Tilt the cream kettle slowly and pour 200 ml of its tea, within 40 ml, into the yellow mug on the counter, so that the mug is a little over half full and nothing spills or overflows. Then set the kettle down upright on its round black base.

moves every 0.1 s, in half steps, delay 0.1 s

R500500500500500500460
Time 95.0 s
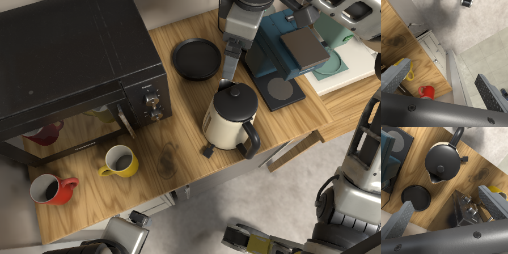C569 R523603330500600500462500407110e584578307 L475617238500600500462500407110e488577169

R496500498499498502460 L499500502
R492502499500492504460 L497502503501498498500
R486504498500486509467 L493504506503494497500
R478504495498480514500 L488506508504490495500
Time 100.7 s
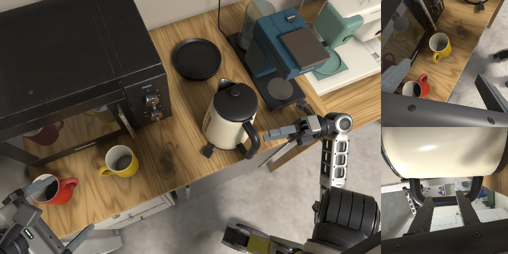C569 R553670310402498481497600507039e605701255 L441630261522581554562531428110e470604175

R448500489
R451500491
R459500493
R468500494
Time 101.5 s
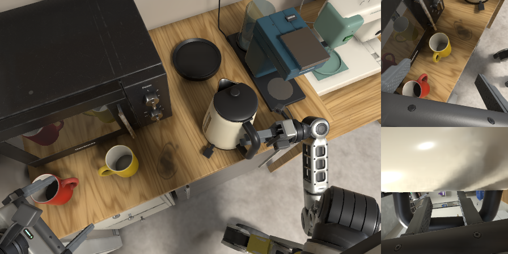C569 R536670307402498481496600507059e596704253 L441630261522581554562531428110e470604175

R498500499501500498531
R500496500
R501496498
R501494498504498502500
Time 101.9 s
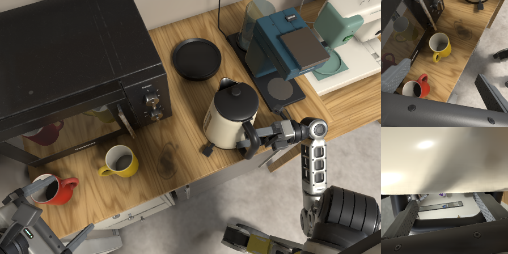C569 R536670307402498482497600505092e596704253 L441630261522581554562531428110e470604175

R501490498505498502500
R501484498507500503500
R501474498
R499468497509500504500
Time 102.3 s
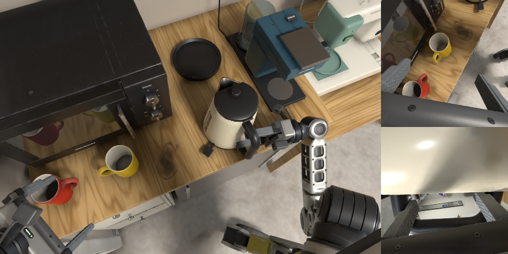C569 R536670307402498482497600506092e596704254 L441630262522581554562531428110e470604175

R499466497
R501468498
R501472498
R500478500
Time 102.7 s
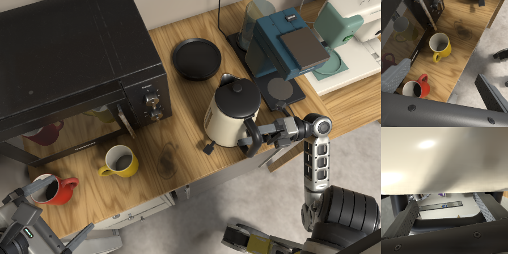C569 R536664307402499482498600507092e597704257 L441630262522581554562531428110e470604175

hold
R499490497
hold
hold
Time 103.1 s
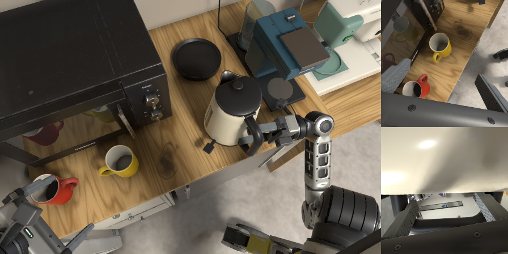C569 R536662307402499482498600507092e598704258 L441630262522581554562531428110e470604175

hold
hold
hold
hold
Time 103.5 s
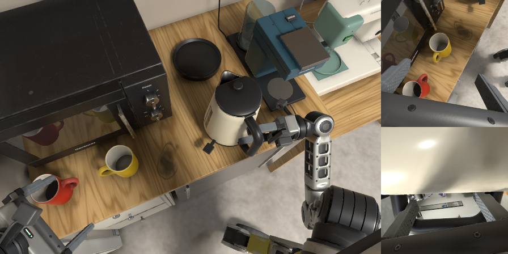C569 R536662307402499482498600507092e598704258 L441630261522581554562531428110e470604175

hold
hold
hold
hold
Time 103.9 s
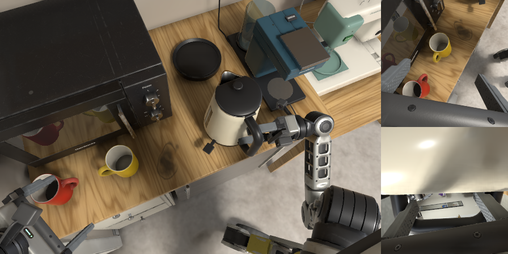C569 R536662307402499482497600507092e598704258 L441630261522581554562531428110e470604175

hold
hold
hold
hold
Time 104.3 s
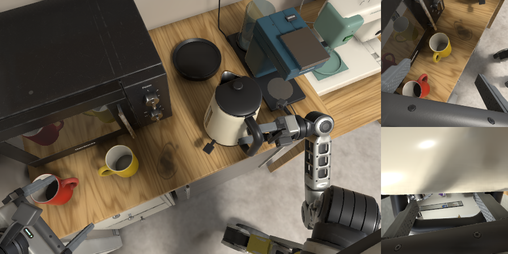C569 R536662307402499482497600507092e598704258 L441630261522581554562531428110e470604175

hold
hold
hold
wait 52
R501484494506496505500
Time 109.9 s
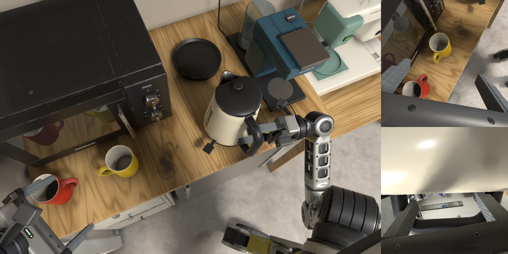C569 R536662307402499482497600507092e597704258 L441630261522581554562531428110e470604175

R500474489506492505500
R499460482506488507500
R497450479506482507500
R493436473506476505500
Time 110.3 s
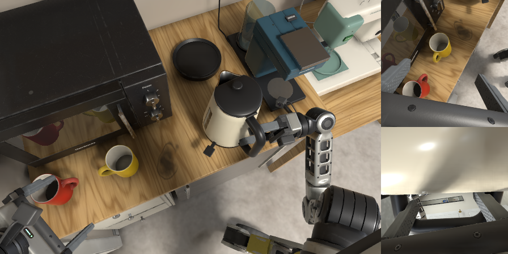C569 R535657305403498474496600505092e598703262 L441630261522581554562531428110e470604175

R490426469506474505500
R483418466506472505500
R473416463505470504500
R463428461500470500500
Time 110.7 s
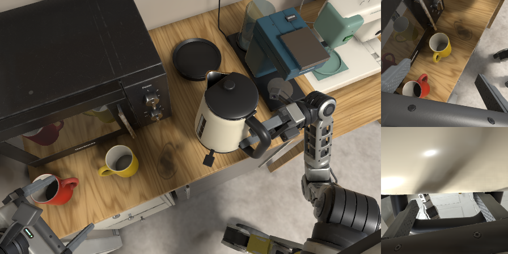C569 R532642298411499454496600504092e599700279 L441630261522581554562531428110e470604175

R457444463496474494500e486462579
R454460466492480490500e490462566
R451474471488484488500e489466554
R454486475487486485500
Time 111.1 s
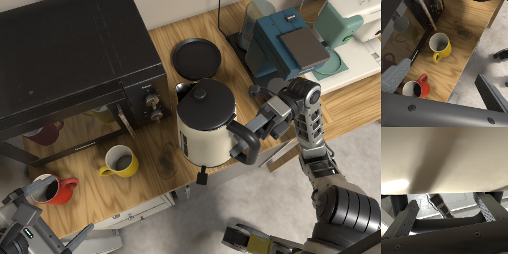C569 R522632290422503437507600496092e597691297 L441630261522581554562531428110e470604175

R455492478486488483500
R456498480486492483500
R458504481487494481500
R458508481487494481500
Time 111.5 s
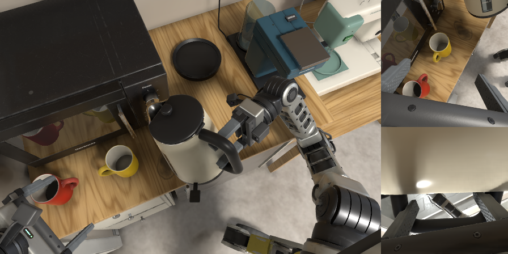C569 R512632284430508429526595485092e595684307 L441630261522581554562531428110e470604175

R456510480487494481500
R454514479488494479500
R454516479488496479500
R456518480488498479500
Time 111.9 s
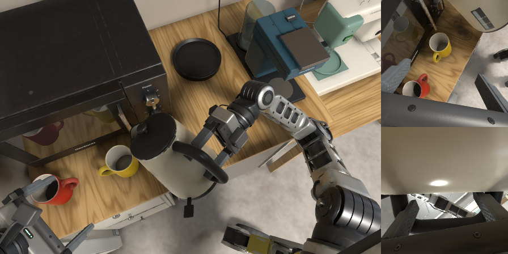C569 R502637279437513424546586477092e591678313 L440630261522581554562531428110e470604175

R458518481488498479500e477480518
R462516483489498482500e476484515
R467512485491500485500
R473510488494502489500
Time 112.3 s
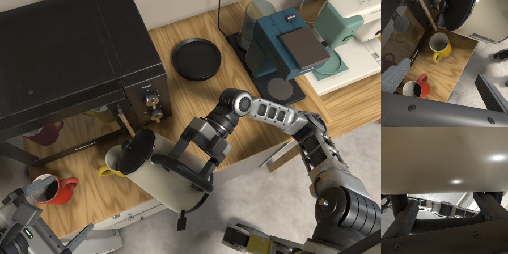C569 R493642274442517421562573471092e586673318 L440631261522581554562531428110e470604175

R479506488494500493500
R486502492495500496500
R491498496497500497500
R496496498
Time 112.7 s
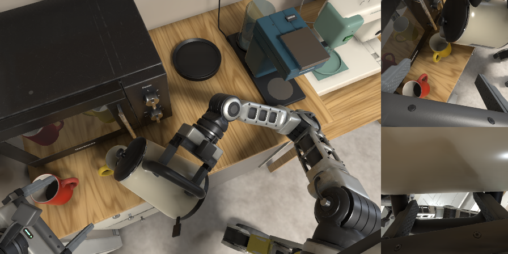C569 R489645272443519420567567468092e582672318 L440631261522581554562531428110e470604175

hold
hold
hold
hold
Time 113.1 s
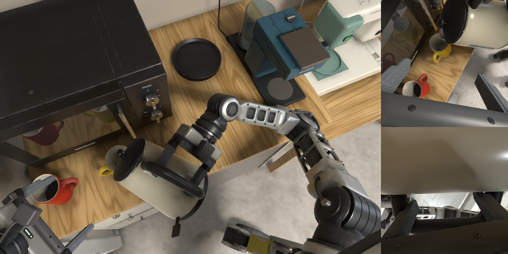C569 R488645272443519420568566468092e581672319 L440630261522581554562531428110e470604175

hold
hold
hold
hold
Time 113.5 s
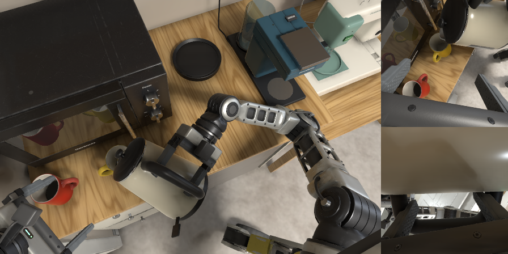C569 R488645272443519420568566468092e581672319 L440630261522581554562531428110e470604175

hold
hold
hold
hold
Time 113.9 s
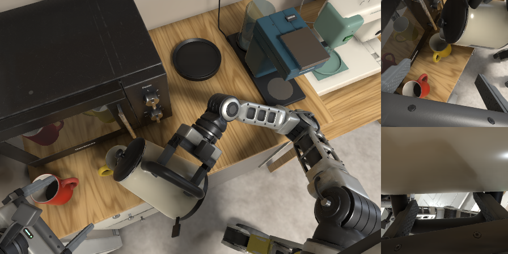C569 R488645272443519420568566468092e581672319 L440631261522581554562531428110e470604175

hold
hold
hold
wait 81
R500492500497500501500
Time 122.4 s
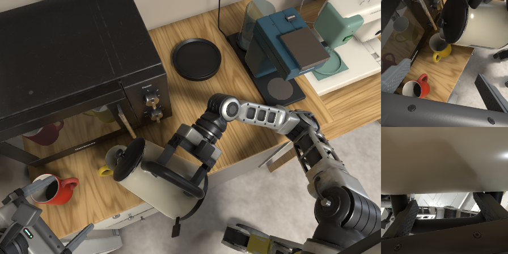C569 R488645272443519420568566468092e581672319 L440630261522581554562531428110e470604175

R497490501495500498500
R496490505493500497500
R495490506494500495500
R493490506493500492500
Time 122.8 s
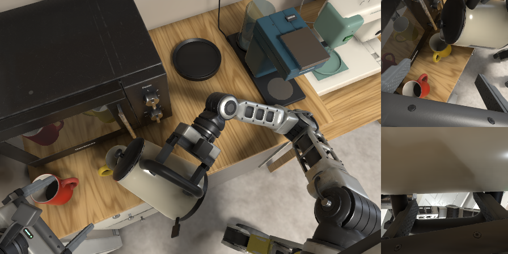C569 R487645273444518419570562465092e580672319 L440630261522581554562531428110e470604175

R491490505491502491500
R490488507492502490500
R491486505493500490500
R491486505494500493500
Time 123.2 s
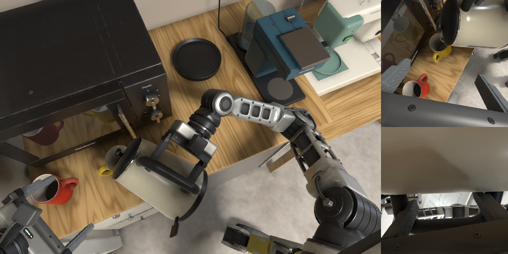C569 R485643274445519418575554462092e578671320 L440630261522581554562531428110e470604175

R494488504494500493500
R494488504494500493500
R495486502495500496500
R497484501497500497500
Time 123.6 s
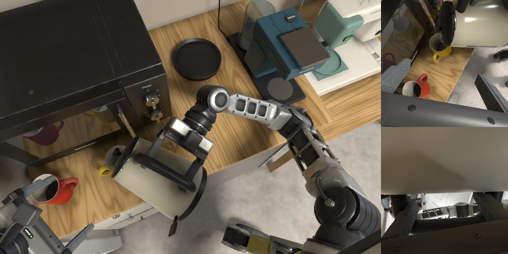C569 R483642275447519418579547460092e575669320 L440630261522581554562531428110e470604175

R497486501497500497500
R497488503497500497500
R497488503496500498500
R497488501496500498500
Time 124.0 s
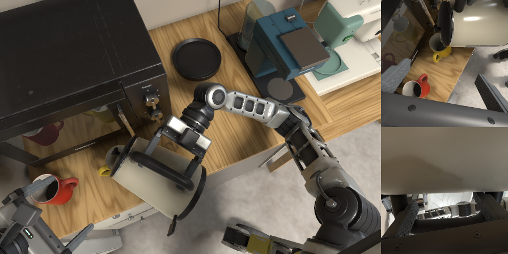C569 R482641276448520417580544460092e572668321 L440631261522581554562531428110e470604175

R497488501495500496500
R497486501
R497488501497500497500
R497488501497500497500
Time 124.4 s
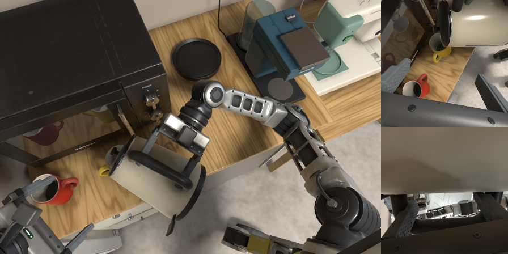C569 R481639276448520417582541459092e571667321 L440631261522581554562531428110e470604175

R497488503497500497500
R497488503495500496500
R497488501
R497488501496502498500
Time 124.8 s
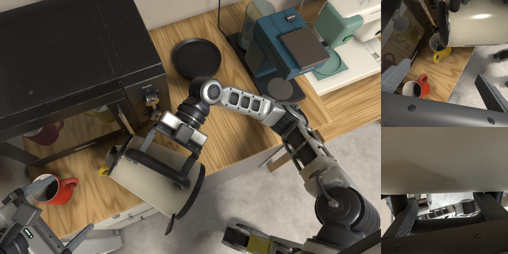C569 R480638277449521416583537459092e569666322 L440631261522581554562531428110e470604175

R497488501495502496500
R498488504495500496500
R498488504497500497500
R497488501497500497500
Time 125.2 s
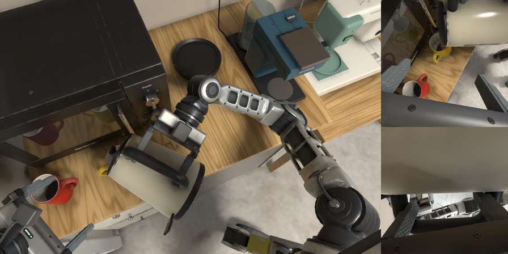C569 R479637277449521416584534458092e568666322 L440630261522581554562531428110e470604175

R497490501
R497490501496500498500
R497490501495500496500
R500490500
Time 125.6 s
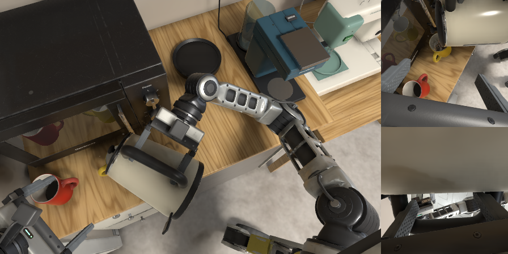C569 R478636278450521416585532457092e566665322 L440631261522581554562531428110e470604175

R500490500496500498500
R499490502496500498500
hold
R498492499497500497500
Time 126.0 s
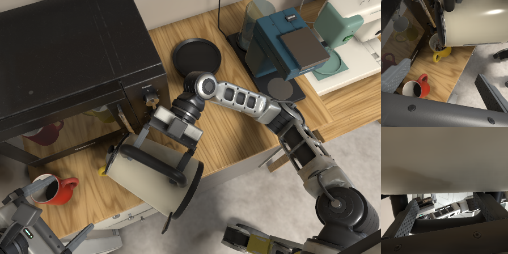C569 R478635278450521416585530457092e565664322 L440630261522581554562531428110e470604175

R498490499
R499490502
R499492502496500498500
hold
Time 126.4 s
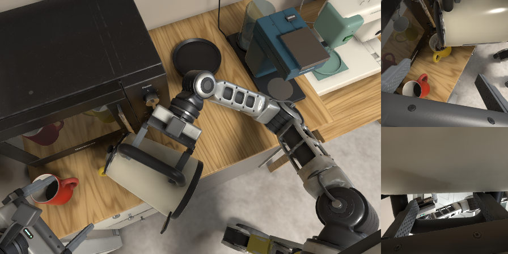C569 R477635278451521416586529457092e564664322 L440630261522581554562531428110e470604175

hold
hold
hold
hold
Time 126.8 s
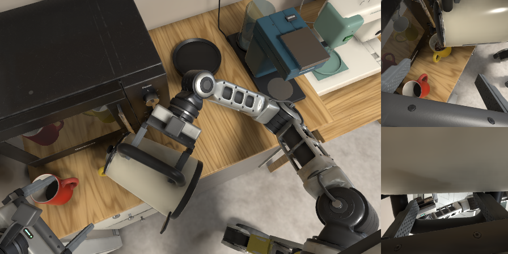C569 R477635278451521416586528457092e564664322 L440630261522581554562531428110e470604175

hold
hold
hold
hold
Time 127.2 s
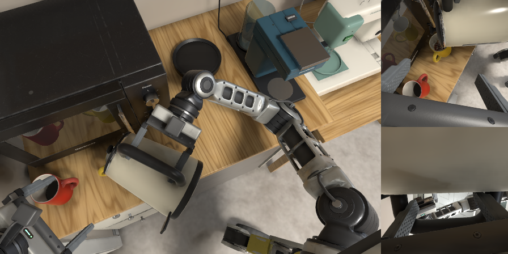C569 R477635278451521416586528457092e564664322 L440630261522581554562531428110e470604175

hold
hold
hold
hold
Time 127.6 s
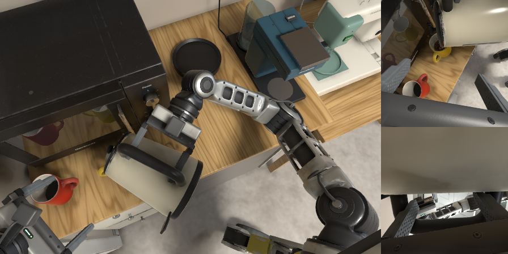C569 R477635278451521416586528457092e564664322 L440630261522581554562531428110e470604175

hold
hold
hold
hold
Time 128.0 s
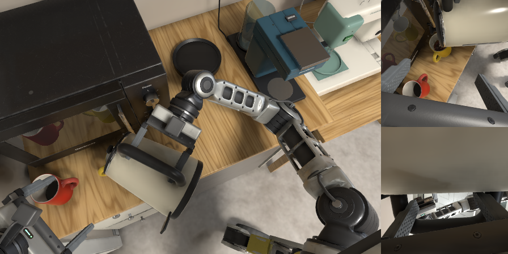C569 R477635278451521416586528457092e564664322 L440630261522581554562531428110e470604175

R503496499
R503498497
R509502495502500505500e512498503
R517508492505500509500
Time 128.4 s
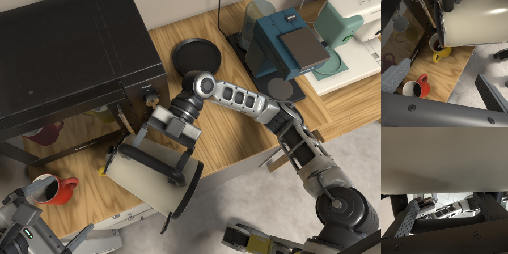C569 R478635278451521416586529457092e564664322 L440631261522581554562531428110e470604175

R523518488507500514500
R525522487509500519500
R525522487508500521500
R523520488508500521500
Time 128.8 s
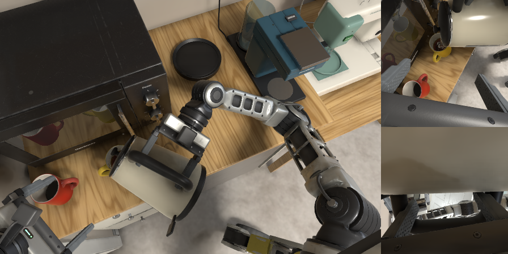C569 R482640275448520417581543459092e571667322 L441630261522581554562531428110e470604175

R522516490509500519500
R519508491510500518500
R516504494508498517500
R513502495507498514500
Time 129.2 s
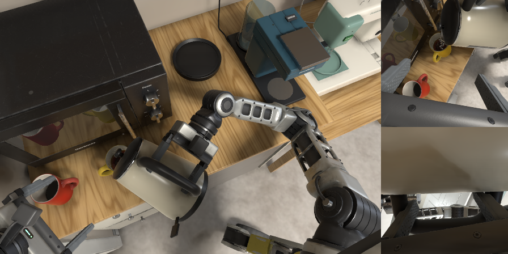C569 R486644273445518419573558463092e578671320 L441630261522581554562531428110e470604175

R509502495504500511500
R506500496501500507500
hold
hold
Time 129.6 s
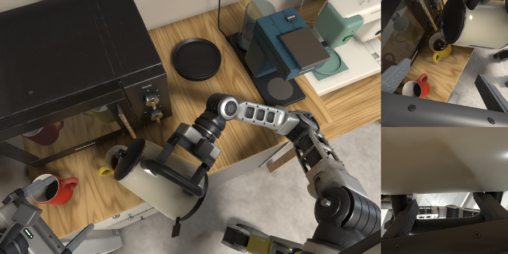C569 R488646273444517419569563465092e581673318 L441630261522581554562531428110e470604175

R501494498499500502500
hold
hold
hold
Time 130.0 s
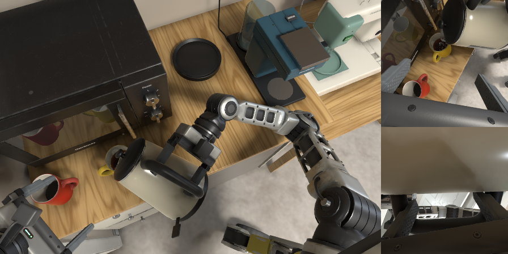C569 R488646273444517419569563465092e581673318 L441630261522581554562531428110e470604175

hold
hold
hold
hold
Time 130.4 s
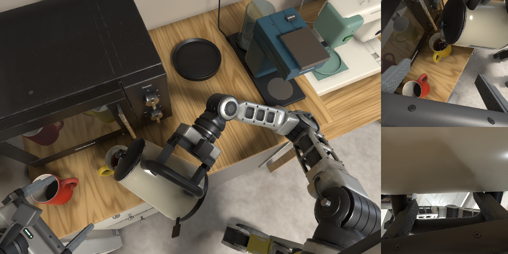C569 R488646273444517419569563465092e581673318 L441630261522581554562531428110e470604175

hold
hold
hold
hold
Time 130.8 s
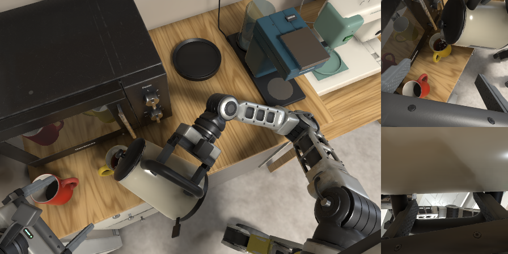C569 R488646273444517419569563465092e581673318 L441630261522581554562531428110e470604175

hold
hold
hold
hold
